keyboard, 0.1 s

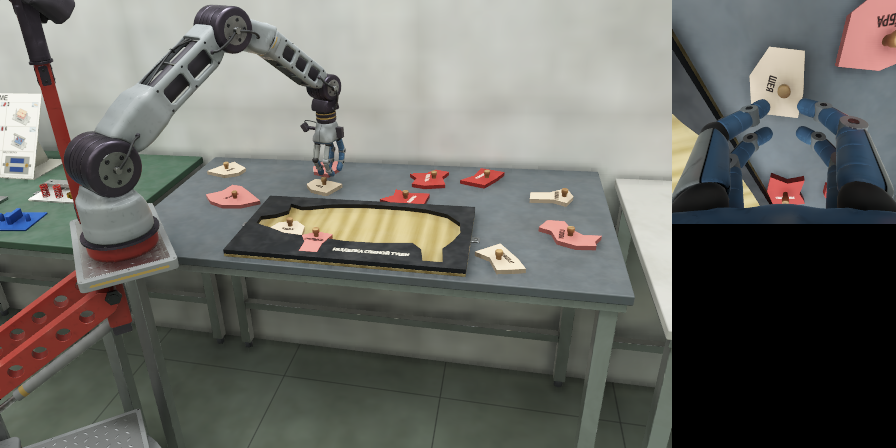R -60 669 1701, 1 100 0, 49 0 87, 29, tips 18 -23 147, 18 23 146, -18 22 146, -18 -22 146. Base. Camera 739, -3 45 89, 100 6 0

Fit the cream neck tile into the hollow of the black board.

> a2 f3 w1
